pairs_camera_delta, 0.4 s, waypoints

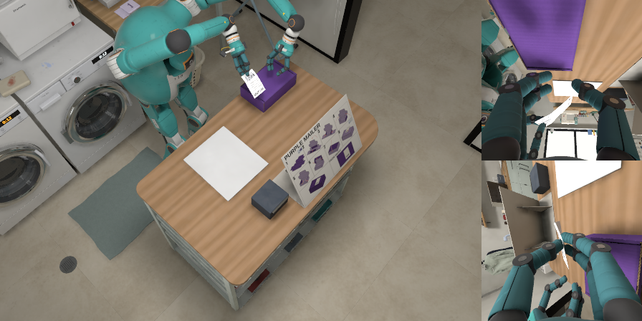R 26 -390 1877, 37 91 19, -40 -3 92, 0, tips 0 -5 144, 12 6 146, -12 8 149. L 158 -419 1946, -35 75 57, 70 61 -37, 30, tips 0 24 145, 12 -23 146, -12 -23 146. Base. Camera 2575, -4 -48 -87

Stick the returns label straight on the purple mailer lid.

R: position x=-1 y=+0 z=+0 rotation rx=-0.1 ry=+0.0 rz=-0.6 grip=+1 thumb thumb_x=+0 thumb_y=+12 thumb_z=-6 index index_x=+0 index_y=-15 index_z=-8 middle middle_x=+0 middle_y=-9 middle_z=-4 | L: position x=-1 y=-1 z=+0 rotation rx=+0.0 ry=+0.1 rz=+0.0 grip=+1 thumb thumb_x=+0 thumb_y=+0 thumb_z=+0 index index_x=+0 index_y=+0 index_z=+0 middle middle_x=+0 middle_y=+0 middle_z=+0 | base forward=+3 left=+52 turn_left=+0.8
